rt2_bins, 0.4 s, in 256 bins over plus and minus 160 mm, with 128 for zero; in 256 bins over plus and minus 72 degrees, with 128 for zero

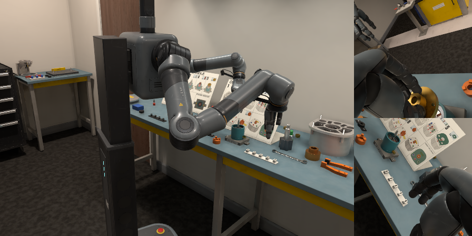R 393 -386 1040, 0 1 -100, 71 71 1, 72, tips 17 2 124, 28 90 125, 6 91 125, -13 40 66. L 534 8 1021, -5 -7 -100, 54 84 -8, 15, tips 16 -28 123, 25 -60 125, 6 -59 124, -14 -42 57. Base. Camera -370 -1119 1443, 42 84 -34, 90 -44 1

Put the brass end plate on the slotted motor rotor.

0 128 128 128 128 128 128 64 128 128 128 128 128 128 128 128 128 128 128 128 132 105 107 128 128 120 255 128 128 128 128 128 128 128 128 128 128 128 128 128 128 128
